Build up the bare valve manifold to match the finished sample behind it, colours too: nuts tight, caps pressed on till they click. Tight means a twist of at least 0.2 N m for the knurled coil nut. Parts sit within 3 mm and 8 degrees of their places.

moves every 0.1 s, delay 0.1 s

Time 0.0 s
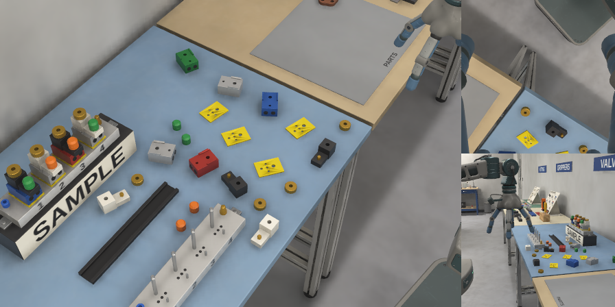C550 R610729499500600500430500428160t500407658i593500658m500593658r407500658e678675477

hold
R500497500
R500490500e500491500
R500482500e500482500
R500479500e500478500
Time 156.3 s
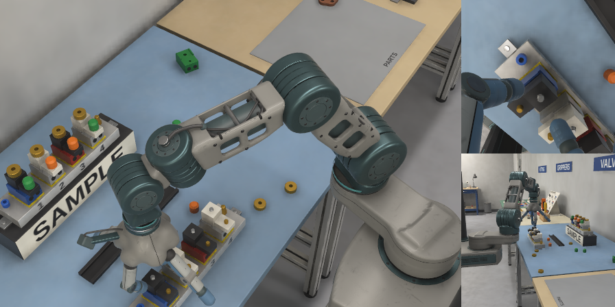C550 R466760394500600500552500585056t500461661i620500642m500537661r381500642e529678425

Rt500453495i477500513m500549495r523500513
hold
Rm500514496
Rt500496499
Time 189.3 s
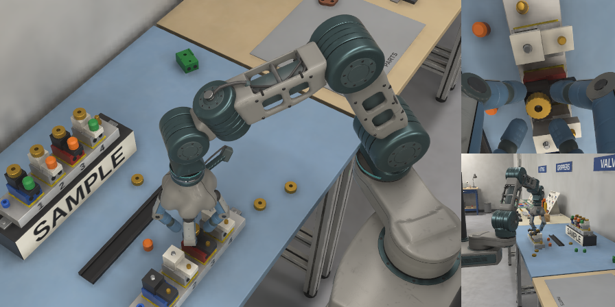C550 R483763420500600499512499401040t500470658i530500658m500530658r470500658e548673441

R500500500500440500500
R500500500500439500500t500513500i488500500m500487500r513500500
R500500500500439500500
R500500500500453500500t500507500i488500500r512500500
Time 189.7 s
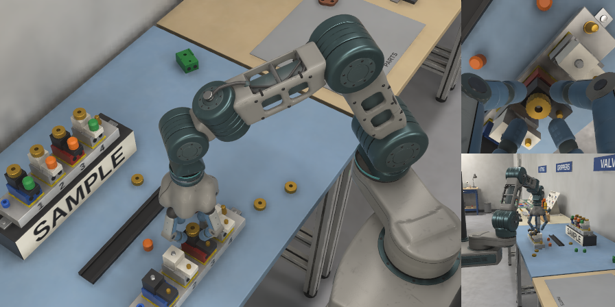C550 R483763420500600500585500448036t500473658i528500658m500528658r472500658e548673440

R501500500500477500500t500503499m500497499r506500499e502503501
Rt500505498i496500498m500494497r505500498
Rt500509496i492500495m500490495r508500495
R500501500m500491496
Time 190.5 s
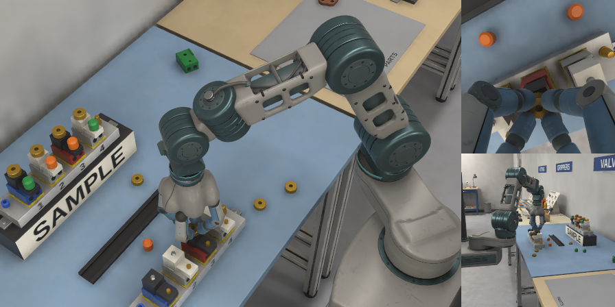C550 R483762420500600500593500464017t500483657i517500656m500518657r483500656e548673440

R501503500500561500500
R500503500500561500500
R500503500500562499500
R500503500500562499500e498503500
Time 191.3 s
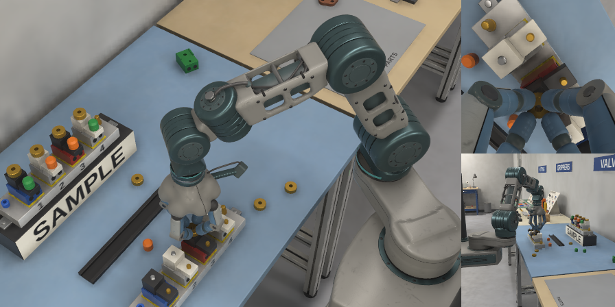C550 R483763420500600500445500416016t500483657i517500656m500518657r484500656e548673440

R500502499499561500500
R500503500499561500500
R500504500500561500500i496500499m500495498r504500498e499504500
R500505499500562500500t500503499i496500499m500495498r504500498
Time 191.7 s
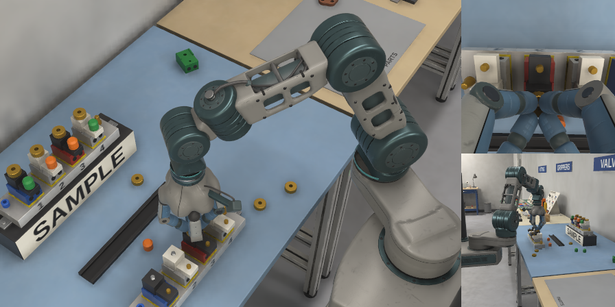C550 R483762420500600500400500491008t500487656i514500655m500514655r487500655e548672440

R500505499499562500500i495500498m500494497r505500498
R499505499499562500500t500504498i493500497m500492496r507500497
R499505500500562500500t500505498i493500496m500491496r508500496
R499505500500562500500t500506497i492500495m500490495r509500495
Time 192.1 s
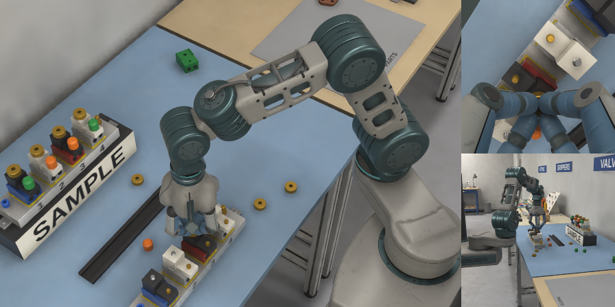C550 R483762420500600500439500579008t500487655i514500655m500514655r487500655e548672440

R499505500500562500500i490500495m500489494r511500494
R499505500500562500500t500507496i489500494m500488493r512500493
R500504500500558500500t500508496i488500494m500487493r513500493
R500505500500550500500t500509495i487500492m500485492r514500492e501503501
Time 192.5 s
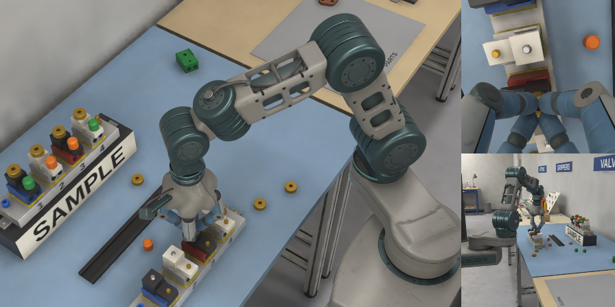C550 R483762420500600500513500599008t500487655i514500655m500514655r487500655e548672440

R500504500500541500500t500510495i486500492m500484491r515500491
R500504500500532500500i485500491m500483490r516500490
R500504500500522500500
R500505501500512500500
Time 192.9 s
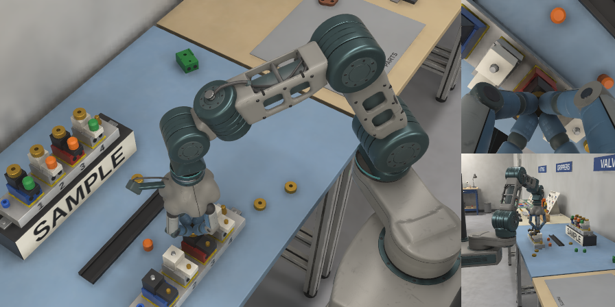C550 R483762419500600500566500575008t500487655i514500655m500514655r487500655e548672440

hold
hold
R500501500
R500498500t500504497i491500494m500490494r509500494
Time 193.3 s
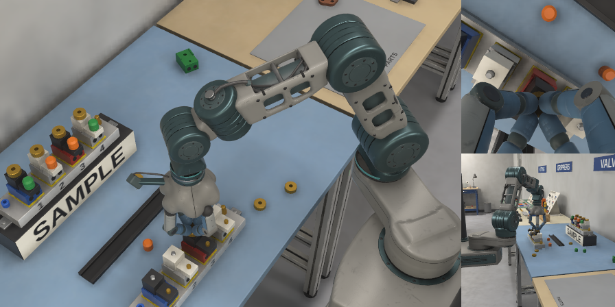C550 R483762419499600500573501569008t500487655i514500655m500514655r487500655e548672440

Rt500493500i505500499m500504499r495500499
R500497501t500485502i514500502m500514502r485500502
Rt500483503i516500503m500517503r483500503
Rt500489502m500513503
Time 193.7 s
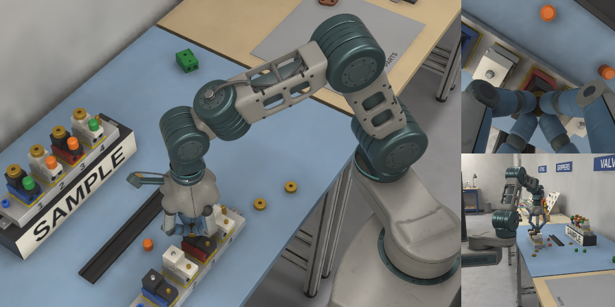C550 R483761420500600500574500568017t500481655i518500654m500517655r483500654e548672440

Ri506500501m500506501r494500501
hold
R500501499
R500502499
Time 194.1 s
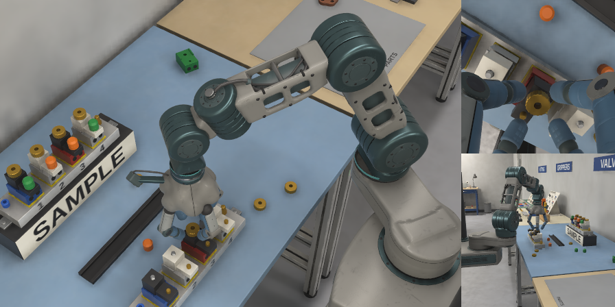C550 R483761420500600500574500567041t500470658i530500657m500530657r470500657e548672440

hold
hold
hold
R506487505500498500500t500503499i497500499m500496499r504500499
R513477511500494500500t500510496i485500494m500484494r515500494
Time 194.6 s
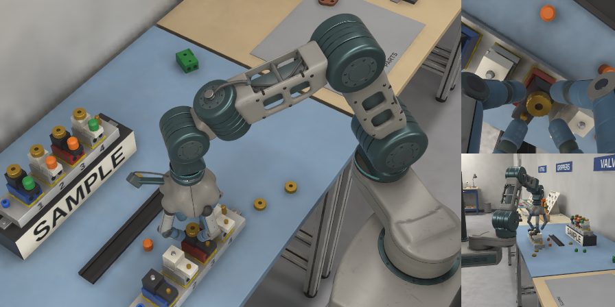C550 R483762419500600500574500567041t500470658i530500657m500530657r470500657e548672440

R524485520500479500500t500504499i494500498m500493498r506500498
R531500526500463499500t500511496i484500493m500484493r516500493
R533510527500456499500t500499501i501500501m500500501r500500501
R531513525500455500500t500496503i507500504m500508504r492500504
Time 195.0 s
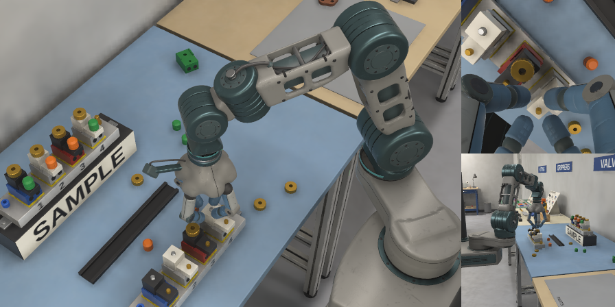C550 R492756427500600500550500586023t500477655i520500654m500519654r480500654e559669445

R528513523500454500500t500493503m500512505
R527512523500454499500
R527512522500455499500r497500501
R526512521500455500500
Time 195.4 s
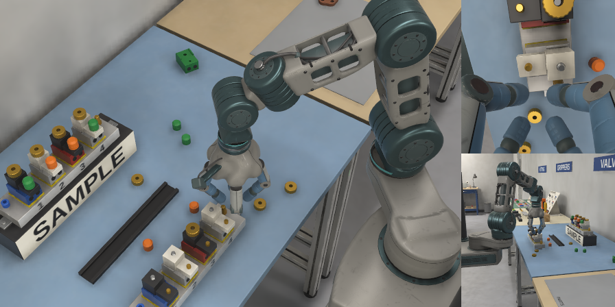C550 R505762437500600500485500599033t500474657i526500657m500526657r474500657e570667449

R526512521500454500500
R526512522500454500500
R527512522500455500500
R528513523501455499500
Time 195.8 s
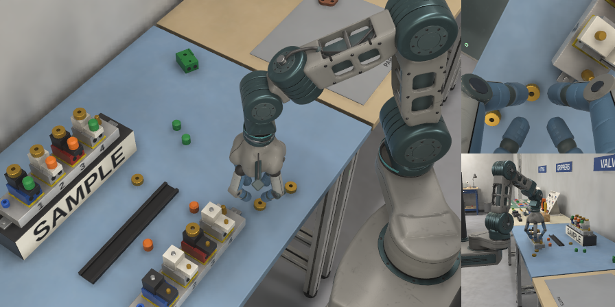C550 R516767446499600500426500568035t500473657i527500657m500527657r473500657e579666452

R530514524501455499500
R530515525500456500500
R527516522500463500500
R522516517500473500500
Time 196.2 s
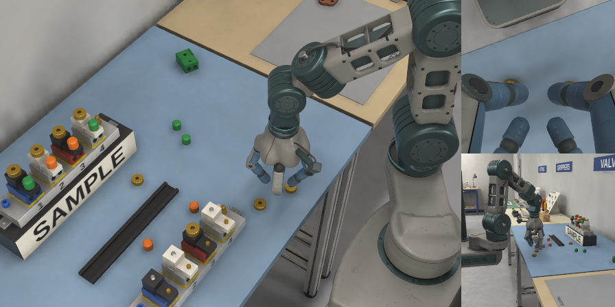C550 R529773457500600500400500508035t500473657i527500657m500527657r473500657e587665453

R513510510500485499500
hold
R500500500
hold
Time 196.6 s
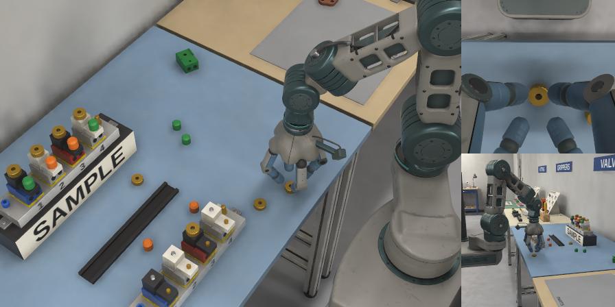C550 R535778461500600499402500482035t500473657i527500657m500527657r473500657e589665454

hold
hold
R500507500
R500515500
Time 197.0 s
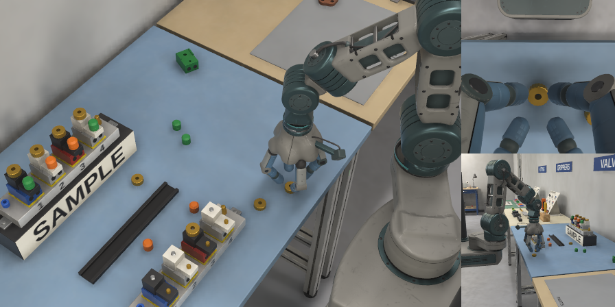C550 R535778461500600500402500482035t500473657i527500657m500527657r473500657e589665454

R500518500
R500516500
R500512500
R500508500
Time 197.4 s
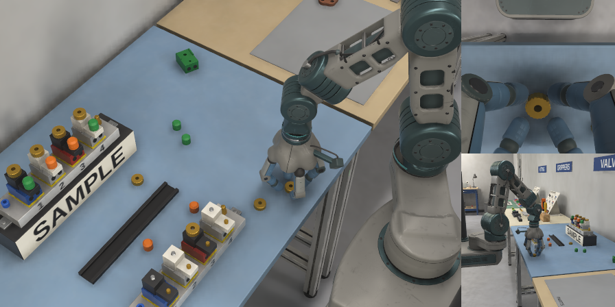C550 R535785461500600500402500482035t500473657i527500657m500527657r473500657e583666455

hold
hold
Rt500511500i490500500m500490500r510500500
Rt500503499i495500498m500496498r504500498
Rt500506498i489500496m500489496r511500496
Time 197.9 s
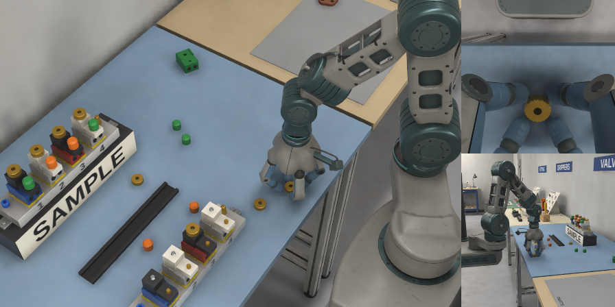C550 R535786461500600500402500482032t500475657i526500657m500526657r475500657e582667455

Rt500508496i485500493m500485493r515500493
Ri486500494r514500494
Ri487500495m500488495r513500495
Rm500488495
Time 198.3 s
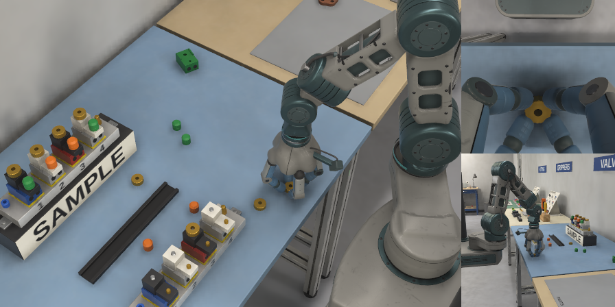C550 R535786461500600500402500482021t500480656i520500656m500520656r480500656e582667455

Re506504498
hold
hold
R499502500500500500500
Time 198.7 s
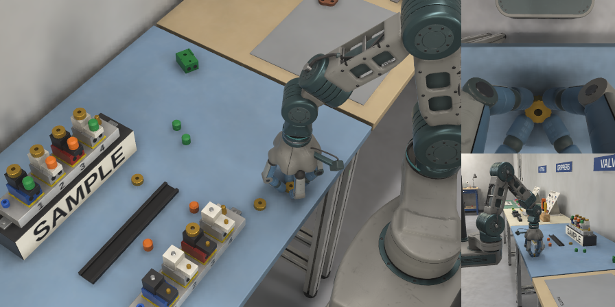C550 R535786461500600500402500482021t500480656i520500656m500520656r480500656e583668455

R496497498500496500500
R491488494500489500500
R484481489500478500500
R478479485500465500500
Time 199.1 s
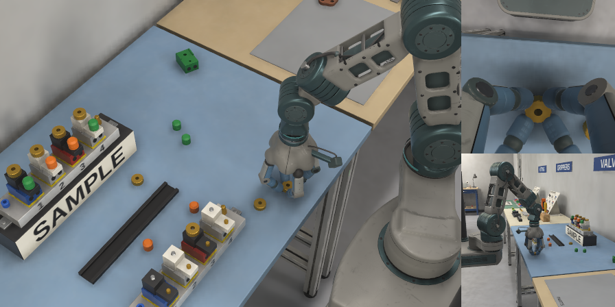C550 R532783460500600500404500471021t500480656i520500657m500520656r480500656e584668454

R476481484500457500500
R476484484500454500500
R477485484500454500500
R478486485500454500500
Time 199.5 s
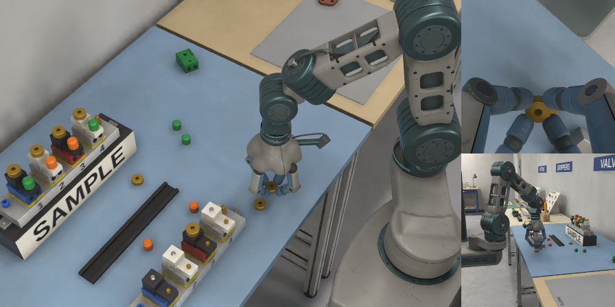C550 R521774452500600500447500415021t500480656i520500657m500520656r480500656e580667453

R478487485500454500500
R479487486500454500500
R479487486500455500500
R479487485500455500500
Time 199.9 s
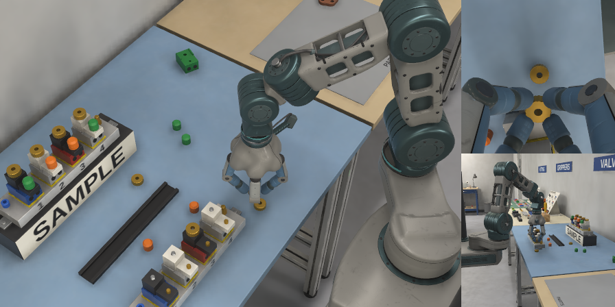C550 R513769447500600500505500400021t500480656i520500657m500520656r480500656e575667452

R478487485500454500500
R478486485500454500500
R477486484500454500500
R475485483500454501500
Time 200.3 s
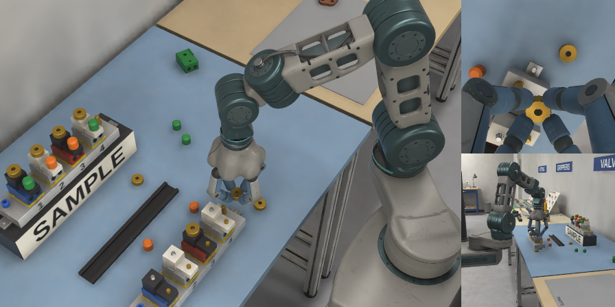C550 R504763440500600500567500425021t500480656i520500657m500520656r480500656e569667450

R474488483500459501500
R476493484500467500500
R482499487500479500500i487499494m500487494r513499494
R491502494500491500500
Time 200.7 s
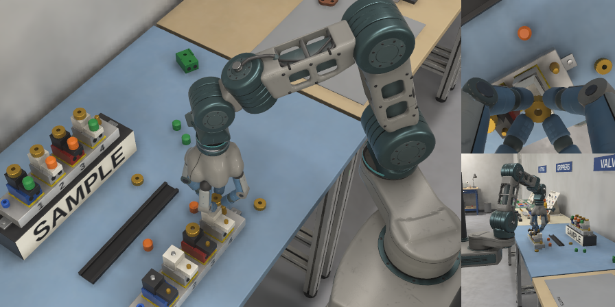C550 R493759433500600500596500472021t500480656i520500657m500520656r480500656e560668447

R499503499
R500503501i487499494r513499494
R500502500i487499494r513499494
R500501500i487499494r513499494
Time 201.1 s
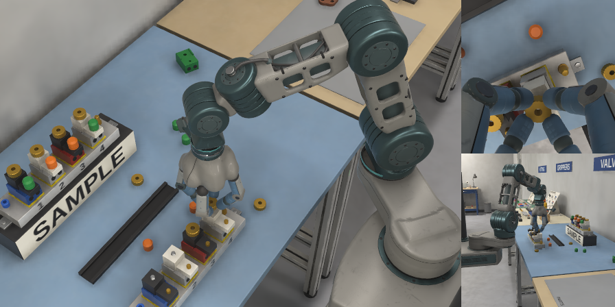C550 R492761432500600500597500476021t500480656i520500657m500520656r480500656e557669446

Ri487499494r513499494
Ri487499494r513499494
Ri487498494r513498494
R500501500i487498494r513498494
R500502500500499500500i487498494r513498494
R501504500i487498494r513498494
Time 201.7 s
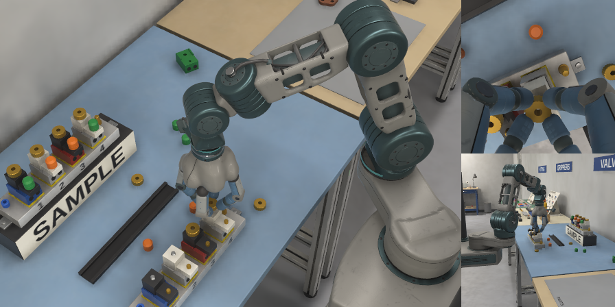C550 R492761432500600500597500476021t500480656i520500657m500520656r480500656e557669446

R501504500i487498494r513498494
R500503500i487498494r513498494
R500502500i487498494r513498494
R500502500i487498494r513498494
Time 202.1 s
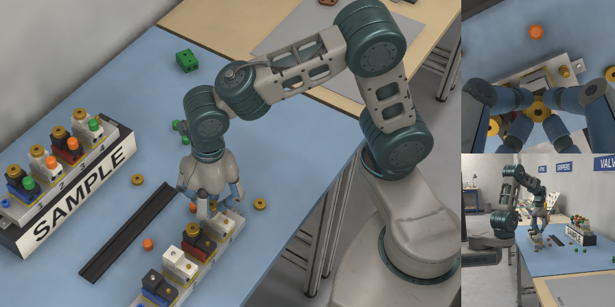C550 R492763432500600500597500477021t500480656i520500657m500520656r480500656e557669446

R500502500i487498494r513498494
R500502500i487498494r513498494
Ri487498493r513498493
Ri487498493r513498493
Ri487498494r513498494
Ri487498494r513498494
R500501500500513500500i487498494r513498494e502503501
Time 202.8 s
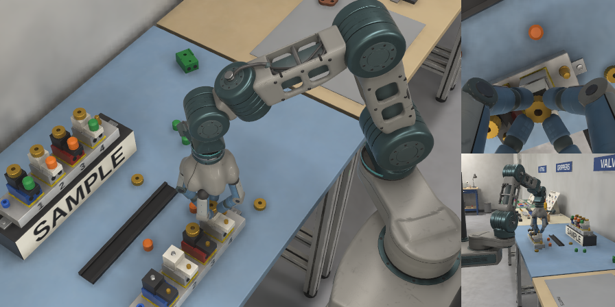C550 R492763432500600500597500477021t500480656i520500656m500520656r480500656e557669446

R500501500500537500500i487498494r513498494
R500501500500554500500i487498494r513498494
R500501500500560500500i487498494r513498494
R500501500500561500500i487498494r513498494
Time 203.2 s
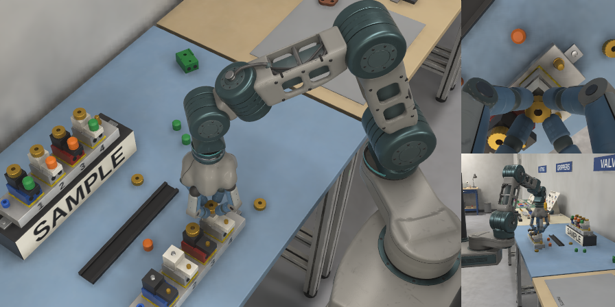C550 R492763432500600500577500436021t500480656i520500656m500520656r480500656e557670446

R500501500500561500500i487498494r513498494
R500501500500560500500i487498494r513498494
R500501500500560500500i487498494r513498494
R500501500500561500500i487498494r513498494
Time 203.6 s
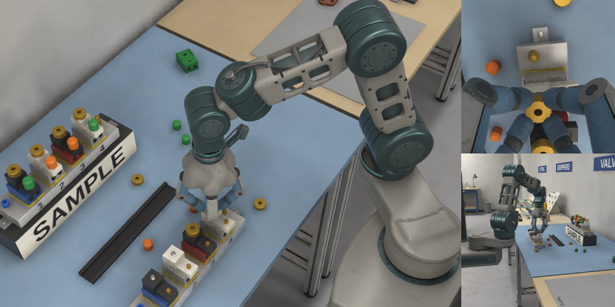C550 R492763432500600500497500400021t500480656i520500656m500520656r480500656e557670446

R500501500500561500500i487498494r513498494e501503501
R500501500500560500500i487498494r513498494
R500501500500560500500i487497494r513497494
R500501500500560499500i487497494r513497494
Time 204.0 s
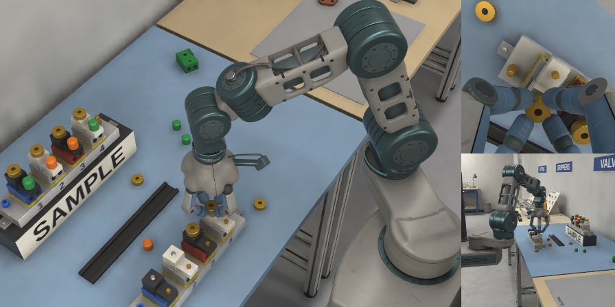C550 R492763432499600500420500440021t500480656i520500656m500520656r480500656e557670446

R500501500500560500500i487497494r513497494
R500501500500561500500i487497494m499488494r513497494
R500501500500561500500i487497494r513497494
R500501500500560500500i487497494r513497494
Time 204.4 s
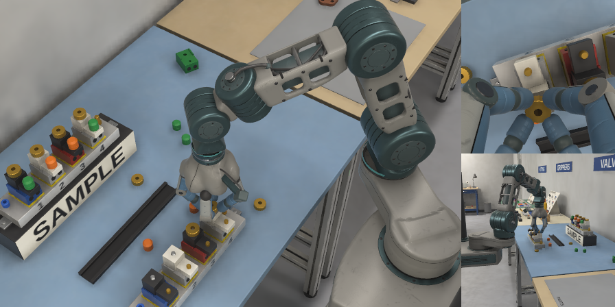C550 R492763432500600501403500525021t500480656i520500656m500520656r480500656e557670446

R500500500500560501500i487497494r513497494
R500501500500560501500i487497494r513497494
R500501500500561500500i487497494r514497494
R500501500500561500500i487497494r514497494e501503501
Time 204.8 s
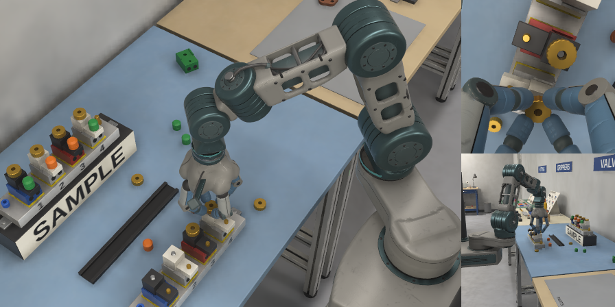C550 R492763432500600500459500591021t500480656i520500656m500520656r480500656e557669446

R500501500500560500500i487497494r514497494
R500500500500560501500i487497494m499488494r514497493
R500501500500560500500i487497494r513497494
R500501500500547500500i487497494r513497493
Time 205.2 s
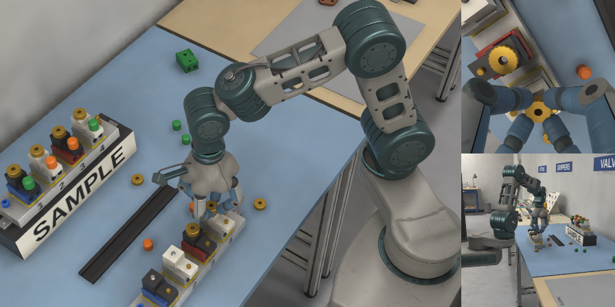C550 R492763432500600500556500583021t500480656i520500656m500520656r480500657e557670446

R500501500500523500500i487497494r513497493
Ri487497494m499488495r513497493
Ri487497494m499488495r513497494
R500500500500500500500i487497494m499488495r513497494
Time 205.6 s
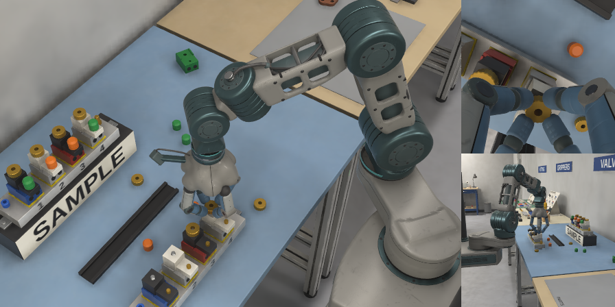C550 R492763432500600500579500561021t500480656i520500656m500520656r480500656e557669446

Ri487497494r513497494
Ri487497494r514497494
R500501500t500504498i493498497m500494497r507498497
Rt500501500i501500500m500500499r500500499
Rt500498500i502500500m500502500r498500500
Rt500496500i504500500m500504500r496500500
Rt500492500i507500500m500507500r493500500
Rt500492501i507500501m500507501r493500501
Rt500495501
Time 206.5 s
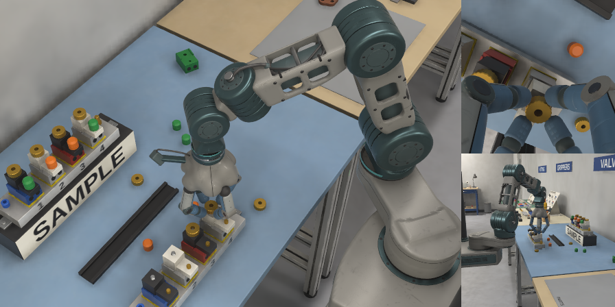C550 R492764432500600500579500561030t500476656i524500657m500524657r476500657e557670446

hold
R500499500500487500500
R500498500500463500500r499500500
R500498500500445500500
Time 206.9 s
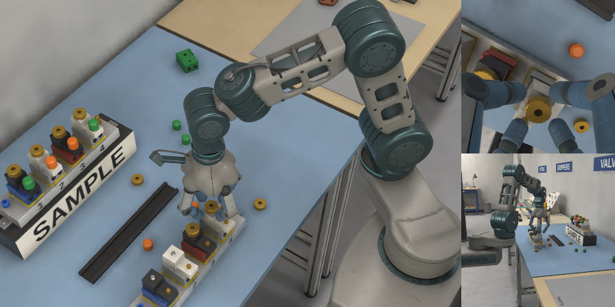C550 R492764432500600500574500567040t500471657i529500658m500529657r471500657e557669446

R500499500500440500500
R500500500500440500500
R500500500500440500500
R500500500500439500500
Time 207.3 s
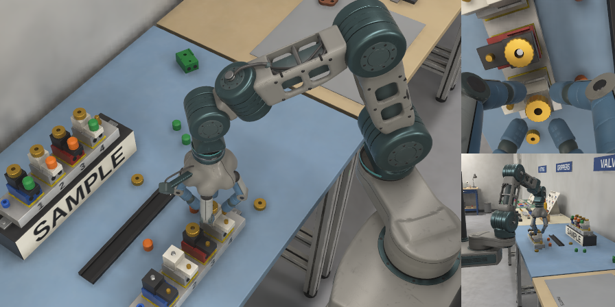C550 R492763432500600500499500600040t500471657i529500658m500529657r471500657e557669446

R500500500500439500500
R500500500500440499500
R500500500500440499500
R500500500500440500500e501503501
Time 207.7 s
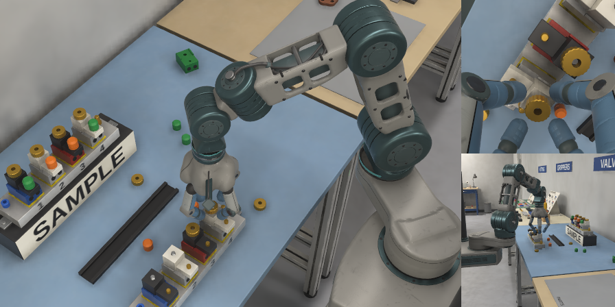C550 R492763432500600500421500561040t500471657i529500658m500529657r470500657e557669446

R500500500500440500500
R501500500500440500500
R499500500500440500500
R500500500500440500500
